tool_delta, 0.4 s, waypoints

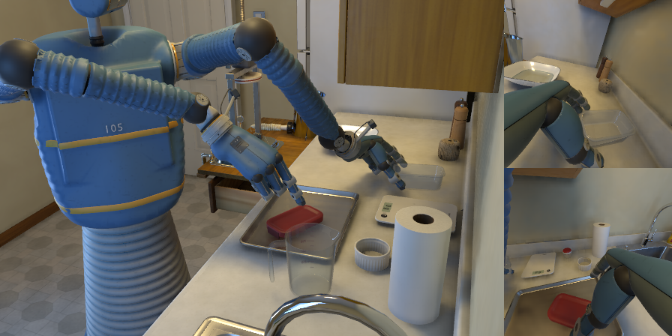R 45 592 1176, 37 88 31, 61 2 -79, 99, tips 26 -10 198, 26 159 200, 11 70 120, -18 64 106. L 465 706 1467, 69 71 -18, -25 0 -97, 122, tips 26 -2 198, 41 -147 200, 10 -154 199, -19 -65 106. Camera 1653, -2 41 91, 100 5 0

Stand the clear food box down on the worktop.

R499499499500500500500t500501500i500500500m500500500r500500499 L502500408500500499520t500512500i500489500m501495500r500500499
